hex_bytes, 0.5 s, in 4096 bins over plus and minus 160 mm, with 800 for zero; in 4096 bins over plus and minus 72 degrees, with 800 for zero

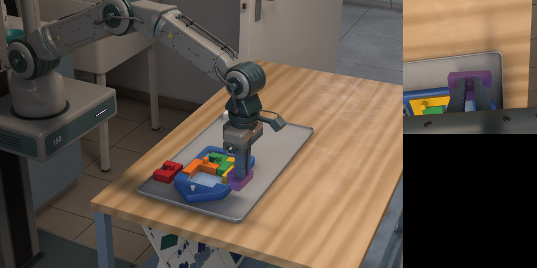R 96 788 1326, 0 100 0, -49 0 -87, 12. Base. Camera 885, 0 46 89, 100 0 0

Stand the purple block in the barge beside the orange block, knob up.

54067B7588077FB30AFFF800800800
